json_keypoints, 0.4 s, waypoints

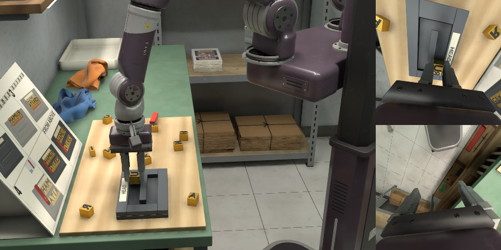R 330 -115 200, 0 0 -100, 0 100 0, 94. L 159 560 60, 0 0 -100, 65 76 -1, 25. Base. Camera -659 1137 675, 66 -61 -44, -69 -73 -2
{"right": {"points": [330.1, -114.9, 319.9, 329.9, -172.0, 200.0, 329.9, -58.0, 199.9]}, "left": {"points": [159.9, 560.7, 179.8, 173.9, 577.0, 59.7, 145.0, 543.2, 59.9]}, "base": [0.0, 0.0, 0.000]}

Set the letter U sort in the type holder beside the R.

{"right": {"points": [330.2, -115.0, 320.0, 329.9, -172.1, 200.0, 329.9, -58.1, 199.9]}, "left": {"points": [162.5, 559.0, 171.7, 172.0, 570.1, 51.6, 152.2, 546.9, 51.8]}, "base": [0.0, -0.1, -0.001]}
